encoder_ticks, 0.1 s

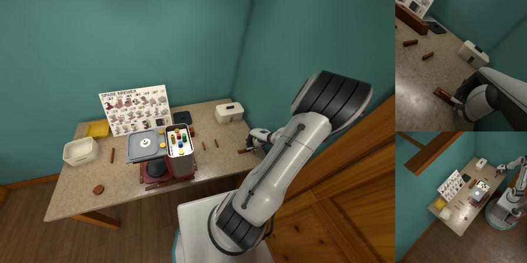R joints 55 30 122 72 36 -139, 444 -326 33, 0 1 -100, 100 4 0, 7, tips 22 50 176, 34 78 178, 8 78 178, -14 57 86, -30 56 78. Torso joints 515. Base. Camera 15 136 827, 62 -15 -77, -24 -97 0
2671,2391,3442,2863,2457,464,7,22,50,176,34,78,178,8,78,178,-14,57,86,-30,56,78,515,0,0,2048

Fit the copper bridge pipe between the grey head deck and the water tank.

2671,2391,3441,2862,2457,463,0,23,69,170,32,67,174,8,70,174,-14,58,83,-30,57,75,515,0,0,2048
